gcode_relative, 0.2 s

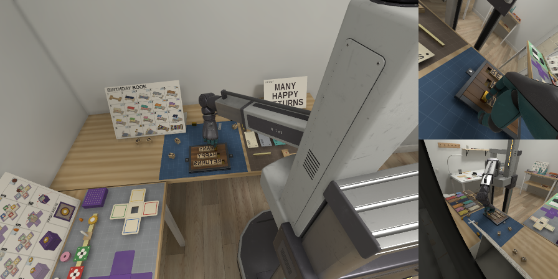R 469 329 45, 13 -2 -99, -98 12 -13, 14, tips 15 25 122, 15 70 123, 7 36 87, -9 32 78, -18 32 71. Base. Camera -271 419 848, 69 -6 -72, -17 -98 -8

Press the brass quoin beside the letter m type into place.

G91 G1 X0.1 Y0.2 Z-4.5 A0.0 B0.0 C0.0 S13.4
